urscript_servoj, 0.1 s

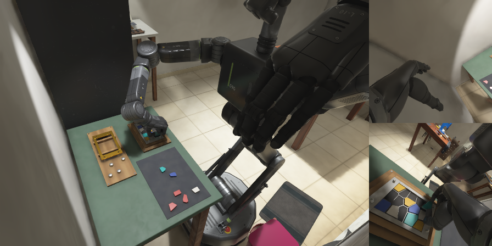R joints 86 30 -108 86 -61 93 51, 366 -164 26, -4 0 -100, -100 -2 4, 12, tips 18 28 107, 18 65 109, 6 44 65, -10 42 58, -21 41 53. L joints -17 138 45 59 122 -87 6, 456 401 577, 0 0 -100, -100 0 0, 96, tips 15 12 123, 21 -106 124, 4 -106 125, -13 -107 122, -28 -104 102. Torso joints 339. Base. Camera 689 528 756, -43 -63 -65, -85 52 6
servoj([1.5006, 0.5303, -1.8895, 1.4981, -1.0721, 1.6260, 0.8823]) # right
rq_move(224) # right
set_thumb([0.018, 0.028, 0.107]) # right
set_index([0.018, 0.065, 0.109]) # right
set_middle([0.006, 0.044, 0.065]) # right
set_ring([-0.010, 0.042, 0.058]) # right
set_little([-0.021, 0.041, 0.053]) # right
servoj([-0.3022, 2.4144, 0.7817, 1.0269, 2.1294, -1.5243, 0.1090]) # left
rq_move(0) # left
set_thumb([0.015, 0.012, 0.123]) # left
set_index([0.021, -0.106, 0.124]) # left
set_middle([0.004, -0.106, 0.125]) # left
set_ring([-0.013, -0.107, 0.122]) # left
set_little([-0.028, -0.104, 0.102]) # left
set_torso([0.339])
set_base([0.000, 0.000, 0.0000])

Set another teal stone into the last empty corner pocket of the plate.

servoj([1.4998, 0.5272, -1.8898, 1.4950, -1.0733, 1.6257, 0.8815]) # right
rq_move(255) # right
set_thumb([0.018, 0.032, 0.106]) # right
set_index([0.018, 0.061, 0.106]) # right
set_ring([-0.010, 0.041, 0.058]) # right
set_little([-0.021, 0.041, 0.052]) # right
set_base([0.000, 0.000, -0.0001])
